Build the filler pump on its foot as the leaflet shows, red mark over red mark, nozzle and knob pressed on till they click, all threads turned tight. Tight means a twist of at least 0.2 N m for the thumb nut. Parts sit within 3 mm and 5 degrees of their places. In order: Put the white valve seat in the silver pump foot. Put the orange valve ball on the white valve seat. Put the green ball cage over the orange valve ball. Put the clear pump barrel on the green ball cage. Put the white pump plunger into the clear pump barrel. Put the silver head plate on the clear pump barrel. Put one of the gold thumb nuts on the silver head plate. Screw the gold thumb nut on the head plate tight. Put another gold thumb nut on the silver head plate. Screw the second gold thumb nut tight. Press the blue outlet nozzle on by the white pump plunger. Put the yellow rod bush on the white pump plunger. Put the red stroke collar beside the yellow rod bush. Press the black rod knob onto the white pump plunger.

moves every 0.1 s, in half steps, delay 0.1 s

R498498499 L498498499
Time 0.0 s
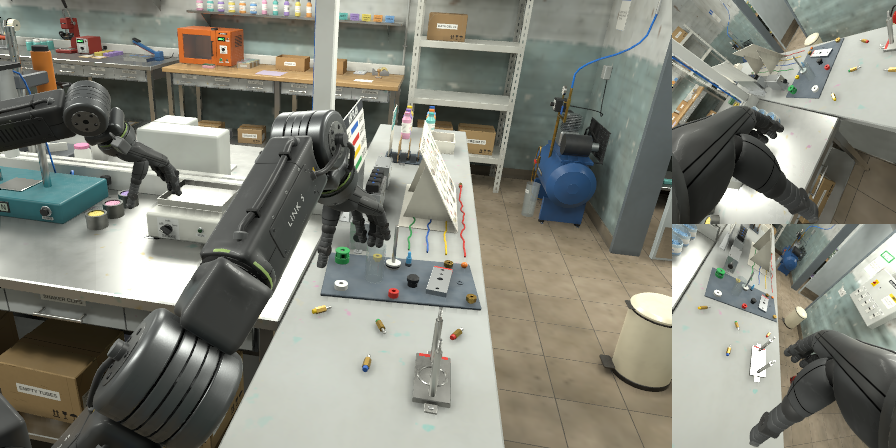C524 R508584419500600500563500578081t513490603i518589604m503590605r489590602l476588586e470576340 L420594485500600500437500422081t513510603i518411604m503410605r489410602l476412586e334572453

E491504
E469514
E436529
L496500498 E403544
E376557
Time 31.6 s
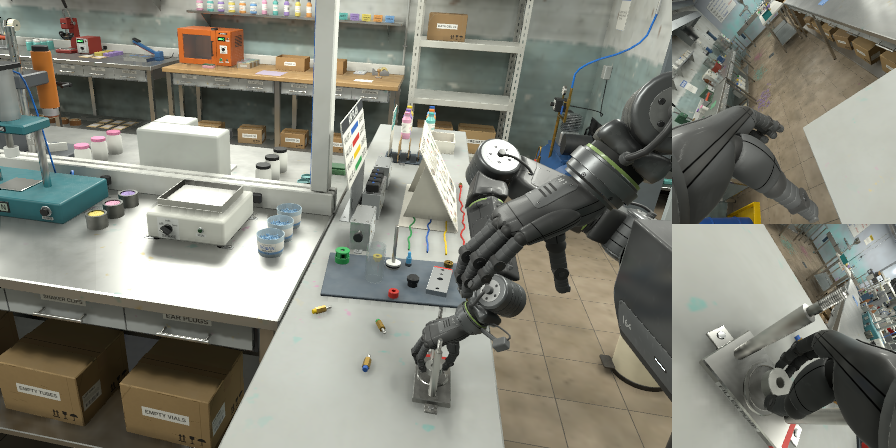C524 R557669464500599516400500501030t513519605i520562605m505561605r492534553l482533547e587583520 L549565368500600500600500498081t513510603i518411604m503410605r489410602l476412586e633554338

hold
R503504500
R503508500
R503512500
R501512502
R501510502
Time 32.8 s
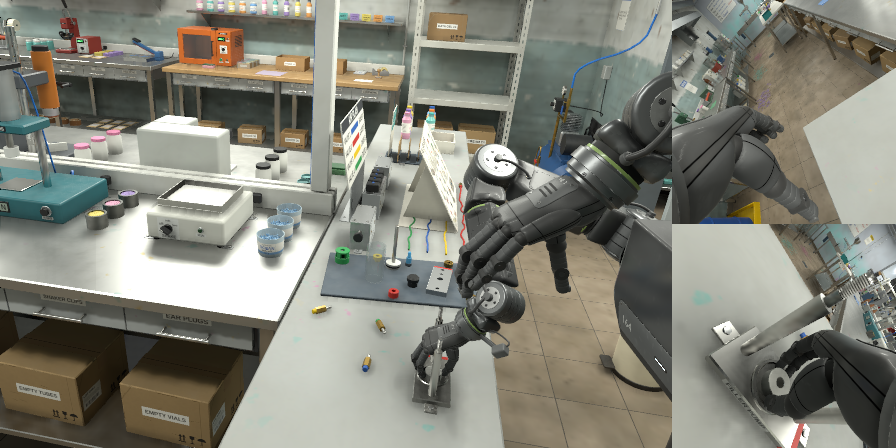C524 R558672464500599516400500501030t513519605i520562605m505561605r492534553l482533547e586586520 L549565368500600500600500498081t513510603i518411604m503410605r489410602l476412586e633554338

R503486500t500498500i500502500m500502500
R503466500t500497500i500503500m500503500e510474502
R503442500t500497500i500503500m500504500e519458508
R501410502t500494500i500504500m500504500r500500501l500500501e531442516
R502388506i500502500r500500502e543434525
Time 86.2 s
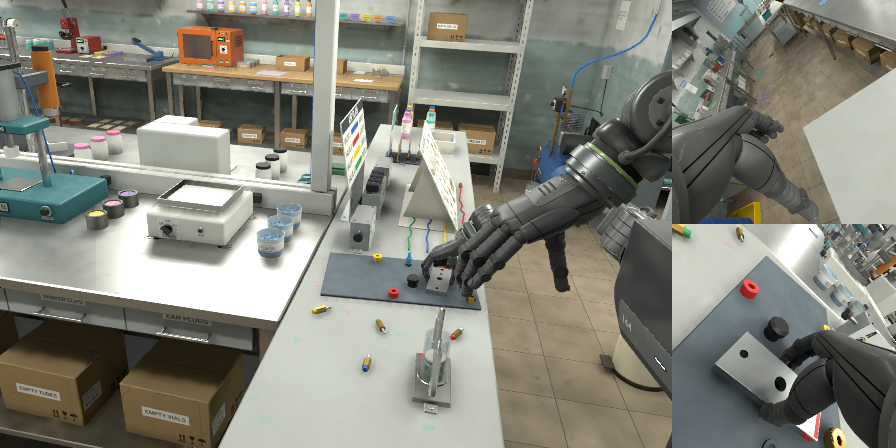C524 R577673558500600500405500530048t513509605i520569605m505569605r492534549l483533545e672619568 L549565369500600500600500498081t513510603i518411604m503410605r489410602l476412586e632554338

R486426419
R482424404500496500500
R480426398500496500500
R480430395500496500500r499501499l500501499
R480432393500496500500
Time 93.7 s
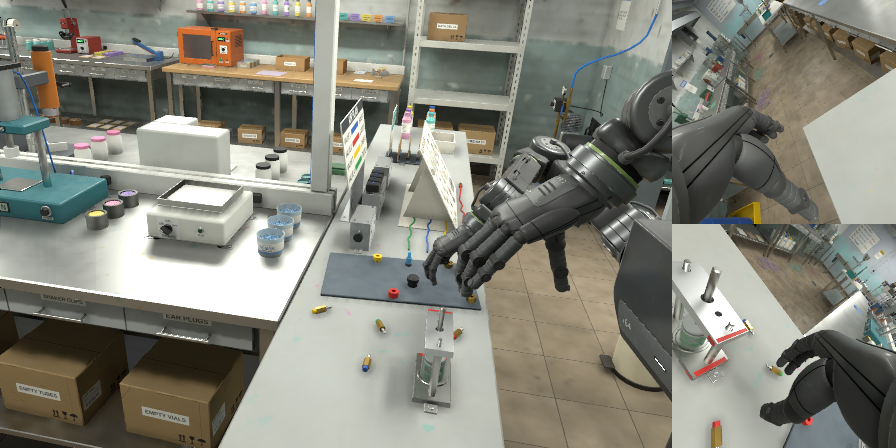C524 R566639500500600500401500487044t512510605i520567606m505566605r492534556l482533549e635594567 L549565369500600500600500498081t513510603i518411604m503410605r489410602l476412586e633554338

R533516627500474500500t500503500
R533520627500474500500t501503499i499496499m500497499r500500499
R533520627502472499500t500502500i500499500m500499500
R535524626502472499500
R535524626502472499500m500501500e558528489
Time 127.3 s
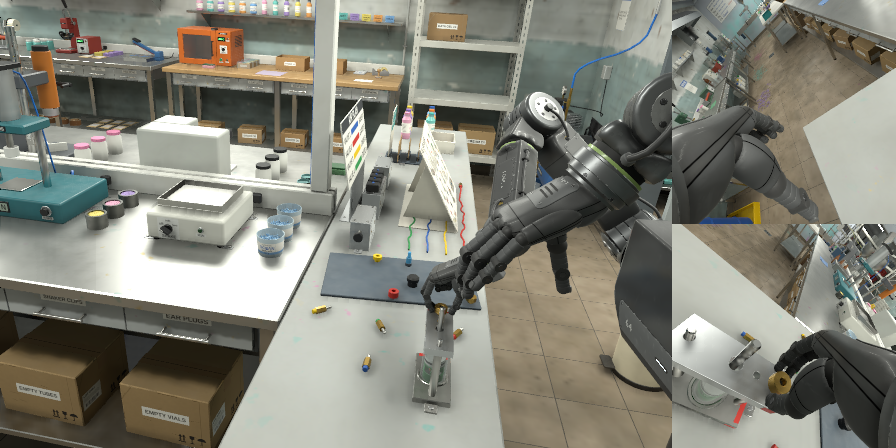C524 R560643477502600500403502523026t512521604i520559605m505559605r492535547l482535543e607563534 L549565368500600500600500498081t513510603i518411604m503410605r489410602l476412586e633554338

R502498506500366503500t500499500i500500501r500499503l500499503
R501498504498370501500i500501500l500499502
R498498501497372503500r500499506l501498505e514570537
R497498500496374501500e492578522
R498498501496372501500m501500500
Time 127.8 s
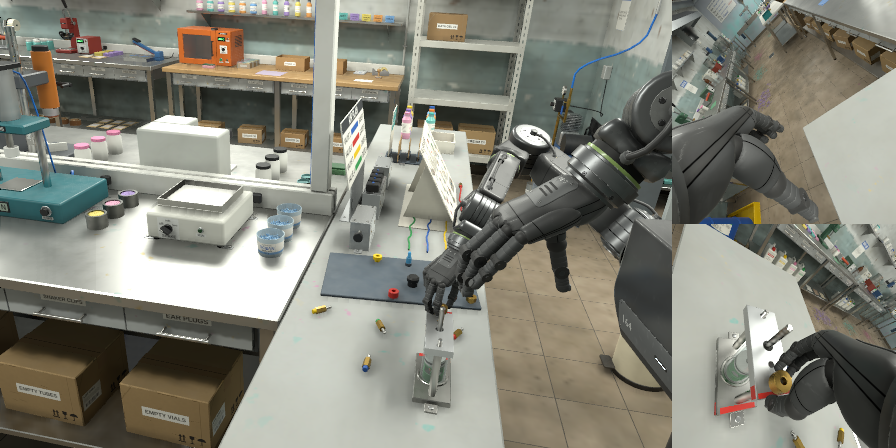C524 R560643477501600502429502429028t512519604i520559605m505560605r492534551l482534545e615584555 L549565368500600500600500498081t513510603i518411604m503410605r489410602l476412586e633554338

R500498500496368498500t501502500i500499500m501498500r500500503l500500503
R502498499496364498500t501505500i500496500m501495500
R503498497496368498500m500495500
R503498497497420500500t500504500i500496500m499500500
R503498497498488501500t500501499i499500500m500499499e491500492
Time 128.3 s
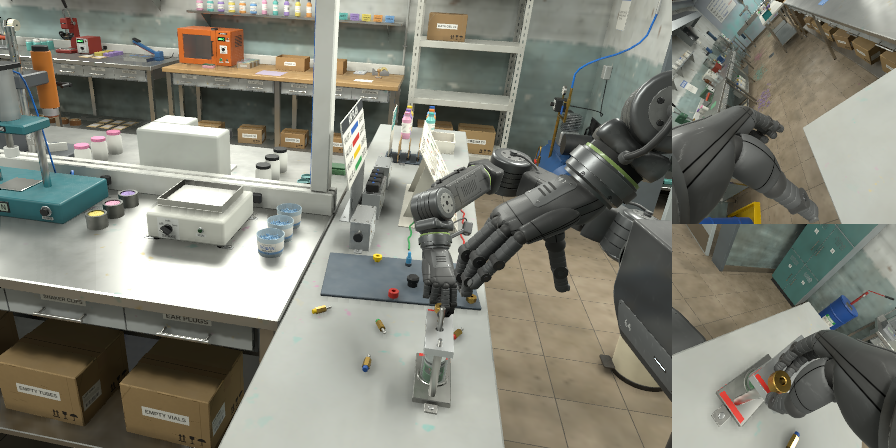C524 R560643478500600501521501402022t513523604i520557605m506557606r492533555l482533550e605596551 L548565369500600500600500498081t513510603i518411604m503410605r489410602l476412586e633554338

R503498500501558502500t500506499i499499500m500497499r500501499l500500499
R504498502501604502500r500500497l501500498e557474542
R504498502500626500500t501505499
R503498500498634501500t502504499i500498499m500497499l501500498
R502498499498632501500t502505498i500496499m500495498r500500498l500500498
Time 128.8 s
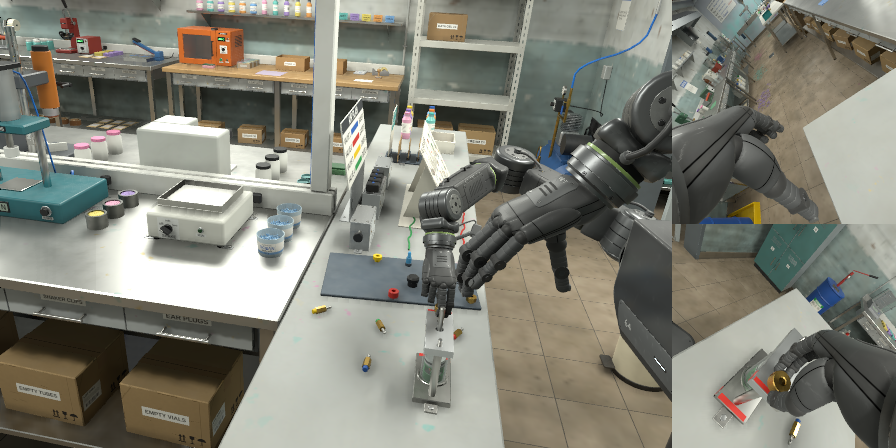C524 R560643478500600502485502401020t512525604i520557605m505557605r492534553l483533549e610594555 L549565369500600500600500498081t513510603i518411604m503410605r489410602l476412586e633554338

R503498497497630503500t502507498i499495499r500500498l500500498
R503498497497630503500t501508498i499495499m500494498r500500498l500500498e493456482
R502496499498634504500t502509498r500500498l500500498
R502496499500636503500r500500498e443450436
R502496499500636503500r500500498l500501498e435422403
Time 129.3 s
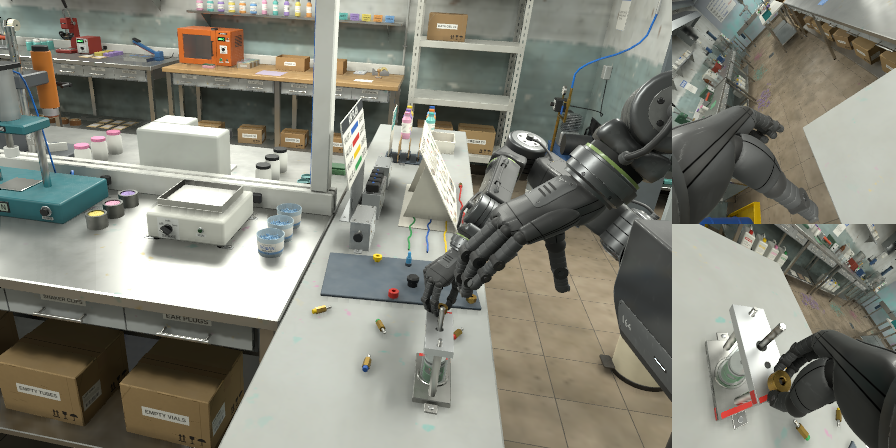C524 R560643477502600500409502460019t512525604i520557605m506556605r492533551l482533546e613585554 L548565369500600500600500498081t513510603i518411604m503410605r489410602l476412586e633554338

R502498499501636502500m499495498e442388367
R502498499504636502500e457366335
R501496502504636502500r499501499l500501499e474372315
R501496502504634502500e492392311
R501496502504600502500e501432358
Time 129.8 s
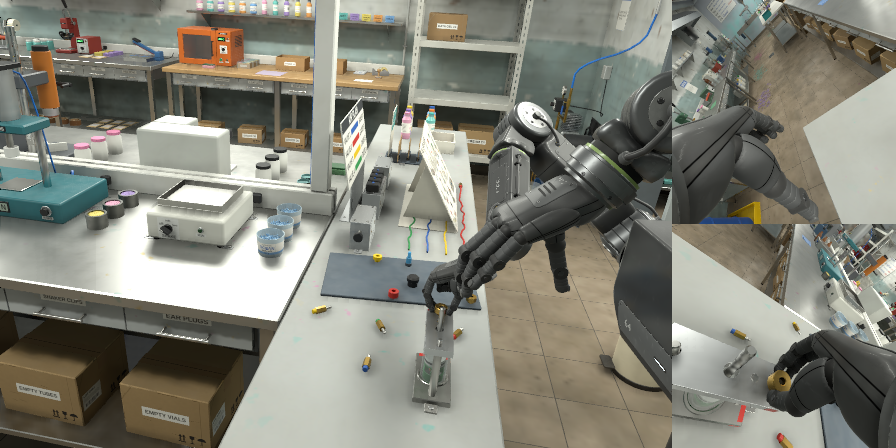C524 R560643477502600499418502558019t513525604i520556605m505556605r492533549l482534544e602562526 L549565368500600500600500498081t513510603i518411604m503410605r489410602l476412586e633554338

R501494502503554503500t501507498i499496499m500496499r500501499
R501496504501506502500t500503499i500498499m500498499
R501498504501474502500t500499500i500501500m500500499r500499500
R501498504500436500500t500499500m500501500r500499501
R503498503500402500500t500499500i500503500m500503500e523512586
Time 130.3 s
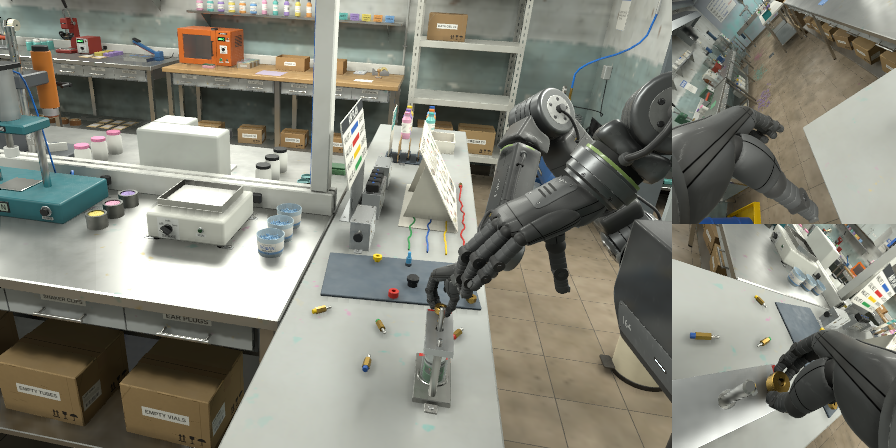C524 R560643477500600500445500584020t513523604i520556605m505555604r492535548l482535543e603554510 L548565368500600500600500498081t513510603i518411604m503410605r489410602l476412586e633554338

R504500502499376498500t500499500i500503500m500503500e525544636
R504500502500366500500i500501500e523592672
R504500502498364501500t500499500m500501500l500500501e529632682
R501498504498364501500t500498500m500501501r500500502e541644662
R501498504498364501500i500501500e548622623
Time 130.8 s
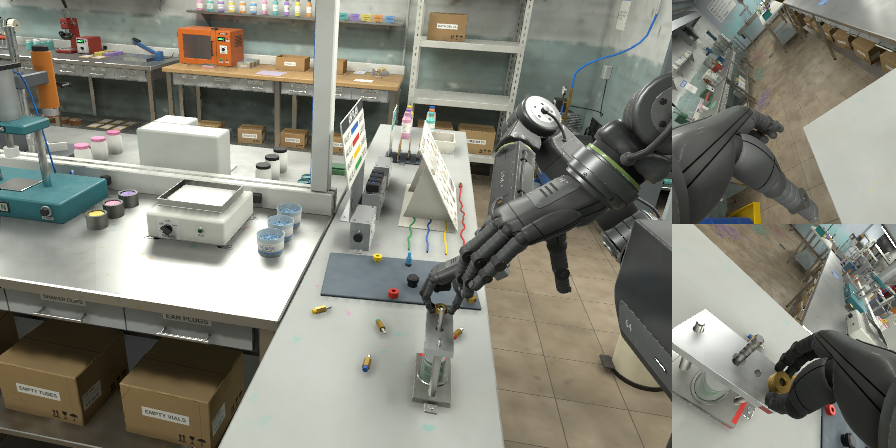C524 R560643477502600500401502512025t513522604i520559605m505559604r492534548l482535543e608566538 L549565368500600500600500498081t513510603i518411604m503410605r489410602l476412586e633554338

R501500504498364501500t500498500r500501504l501498503e542596584
R500498503497366503500r500500503
R498498501495368504500r500499503l500499502e503574529
R498496501494368502500r500499502l500500501
R498498501496366501500t500501500m501499500r500500503l500500503
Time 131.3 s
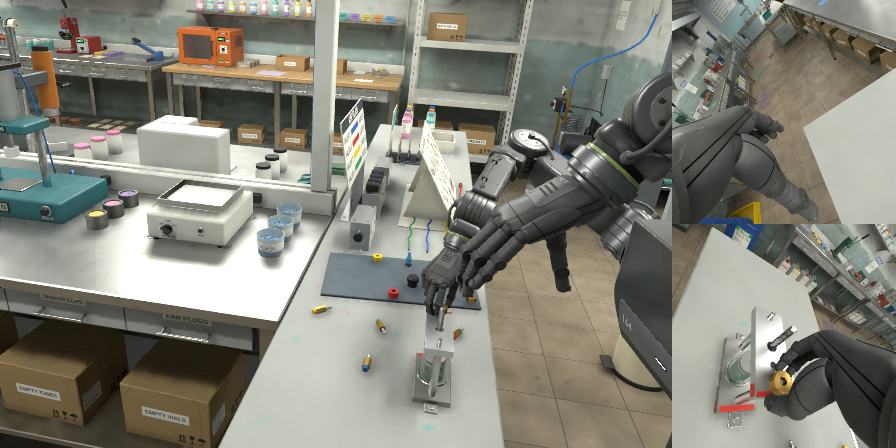C524 R560643477501600502438502421028t513519604i520560605m505560605r492534553l482533547e615587556 L549565369500600500600500498081t513510603i518411604m503410605r489410602l476412586e633554338

R500498500497364500500t500505500i500496500m501495500
R503498497497364500500m500495500e425530445
R505498496497410500500m500499500
R503498497497474500500t499500500i500501500m500498499
R503498500500546500500t500505499i500499500m500497499r500500499
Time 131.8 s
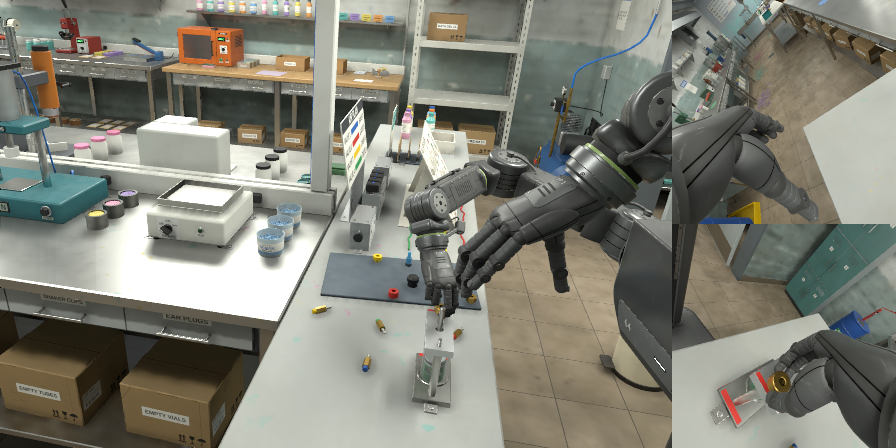C524 R560643477500600501530501405021t513523604i520557605m505557606r492534555l482533550e603596550 L548565368500600500600500498081t513510603i518411604m503410605r489410602l476412586e633554338

R504498502501594502500t500507498r500500497l500500498e551480538
R504498502500622500500t500505499
R503498500498632501500t501504499m500496499
R502498499497632503500t502504499i499498499m500495498r500500498l501500498e543450515
R502498499498630504500t502506499i499497499m500494498r500500498
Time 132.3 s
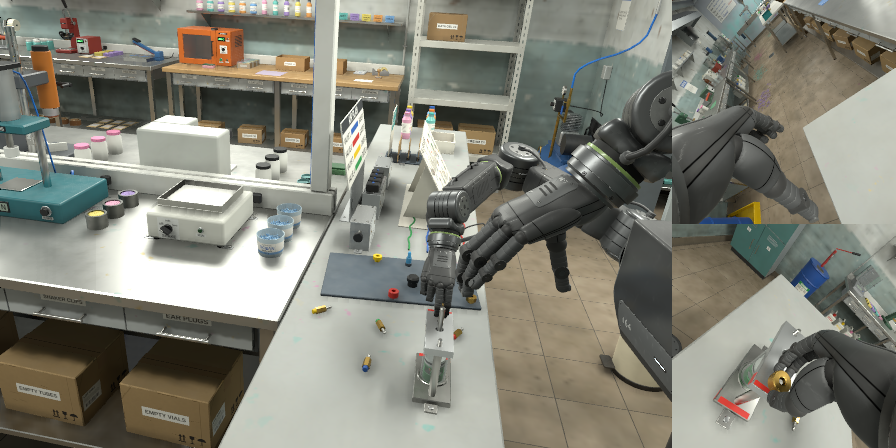C524 R560643478501600502468502405020t512525604i520557605m505557606r492533553l482533548e613592556 L549565369500600500600500498081t513510603i518411604m503410605r489410602l476412586e633554338

R503496497497630503500t502507498i499496499r500500498l501501498
R502496499498632501500t501508498m500494498r500500498l500500498
R502496499500634503500r500500498
R502496499501634504500r500500498l500500498e434440415
R500496497501634504500r500501498e436406379
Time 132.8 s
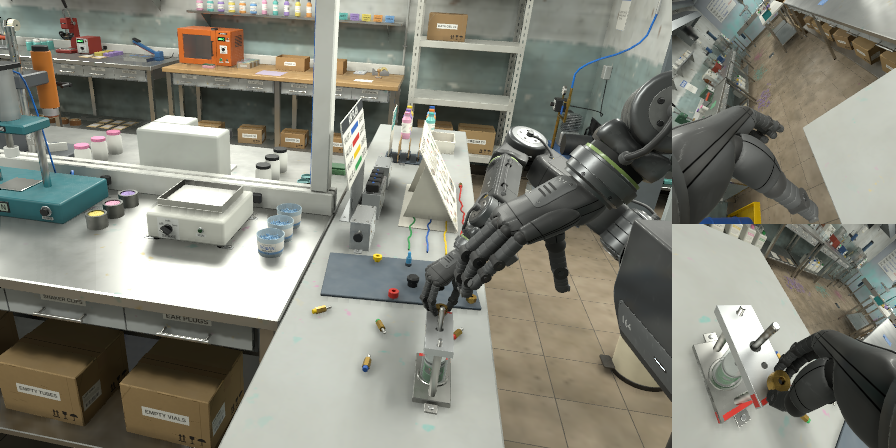C524 R560643478502600500403502476019t513525604i520557605m506556605r492533550l482533545e611582551 L549565369500600500600500498081t513510603i518411604m503410605r489410602l476412586e633554338

R502498499501634502500e451378347
R501496502503636500500t501510498i499495499m499493498l500501499e472372322
R501496502504636502500e489388311
R501496502504608502500e501424348
R501496502503562503500t501511497r500501499l500501499
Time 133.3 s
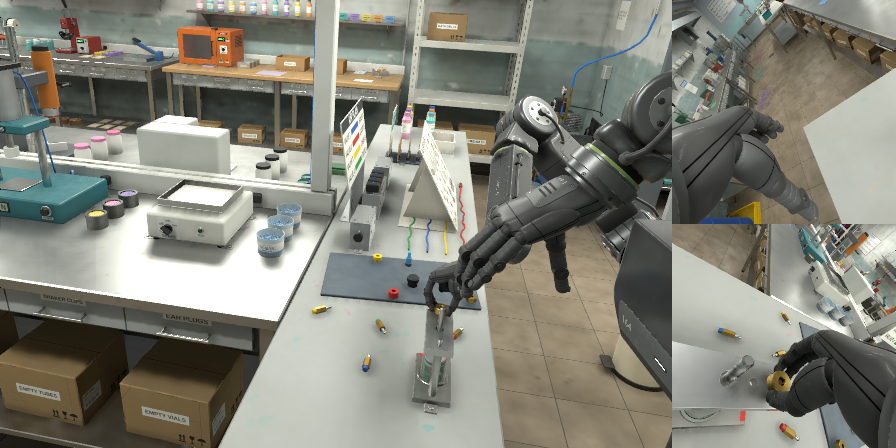C524 R560644477501600499429501571019t513524604i520556605m505555605r492534548l482534543e602559520 L549565368500600500600500498081t513510603i518411604m503410605r489410602l476412586e633554338

R503496503501524502500
Rt502508498i500496499m500494498
Rt502507498i500497499m500495498r499501500
Rt501508498
R501498502500490500500t500504499i499499500m500498499
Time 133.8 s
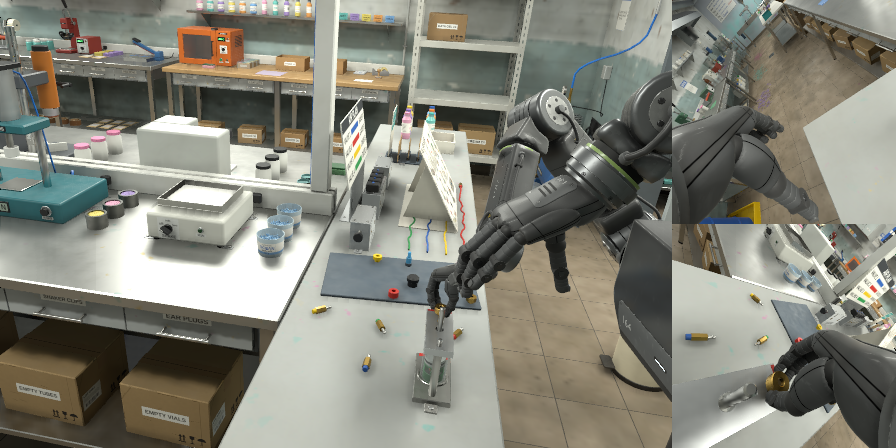C524 R560643477500600500452500588019t513524605i520555605m505554605r492535547l482535542e602554509 L549565368500600500600500498081t513510603i518411604m503410605r489410602l476412586e633554338

R501500502500474500500t499500500i499500500m500501500r501500500
R503500503500444500500t500499500i500501500e516494536
R503500503499410498500t500498500i500502500m500502500
R504500502499384498500t500498500i500503500m500502500e525534624
R504500502497372500500t500497500i500504500m500503500e522584667
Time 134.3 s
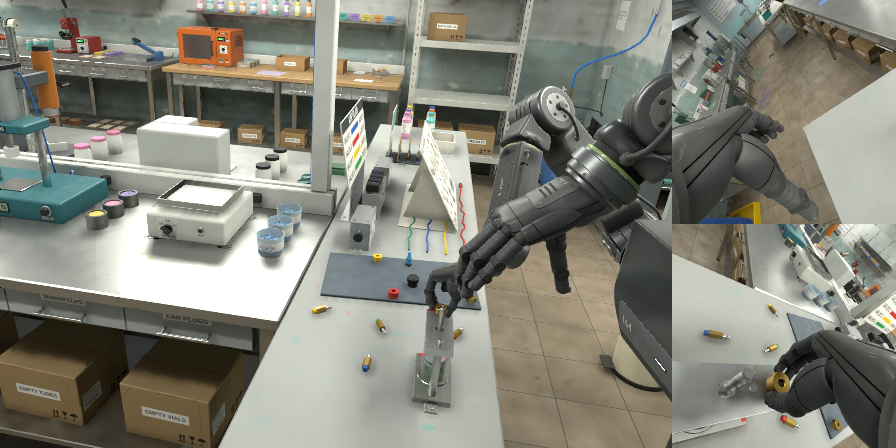C524 R560643477500600500428500570022t514522605i520557605m505556606r492536547l482535542e605553514 L549565368500600500600500498081t513510603i518411604m503410605r489410602l476412586e633554338

R501498502498370501500i500501500e524628686
R501498504498370501500m500502500e536646669
R501500504498370501500r500499501l500500501
R501500504498370501500t499502500i501500500m501499500r499499505l500499504e547598593
R501498502497370503500t499506500i500496501m501494500r499498508l501498508
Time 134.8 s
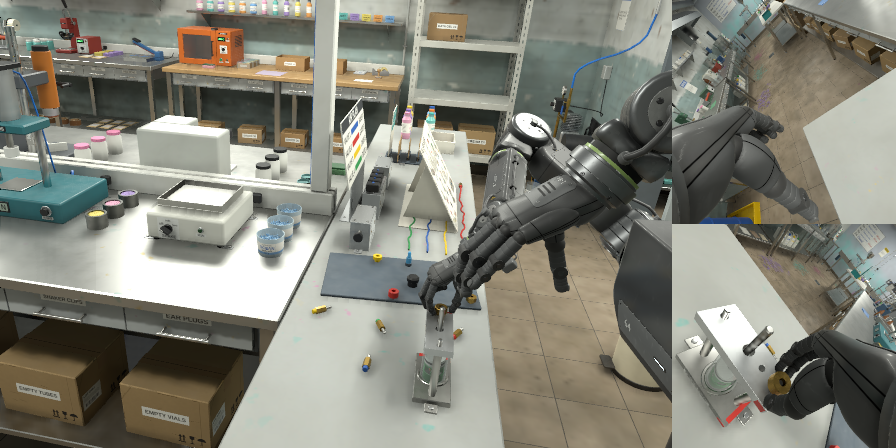C524 R560644477502600501402502478028t513519605i520559605m505560606r492535547l482535543e611576549 L548565369500600500600500498081t513510603i518411604m503410605r489410602l476412586e633554338

R501496502497372503500i500496501e513574538
R498496501494406502500i500495500m500499500
R500498500496466501500t500503499i500499499m500497498l500500501
R501498502498528501500t501508497i499497498m499496497r500501498l500500498
R503498500500570500500t501511496i499496498m499494497r500500497
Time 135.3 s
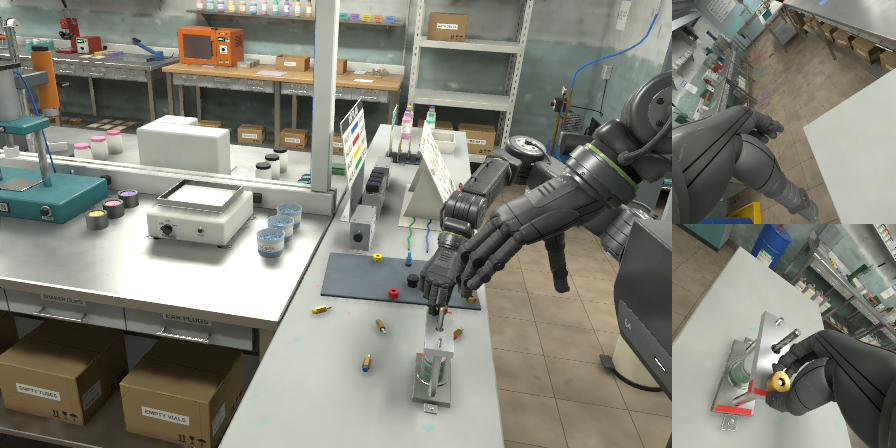C524 R560643477500600500446500416021t513523605i520556606m506557606r492533555l482533550e615589557 L548565369500600500600500498081t513510603i518411604m503410605r489410602l476412586e633554338

R504498499500592500500t501508498i499496499m500496499
R502498499498600501500t501508498i499495499r500500498l501500498
R502496499500602503500t501509498i499494499m500495499r500500498e464468462
R502496499500602503500t502511497m500494498r500500498l501500498e455456447
R502498499500600500500r500500498l500500498e449444431
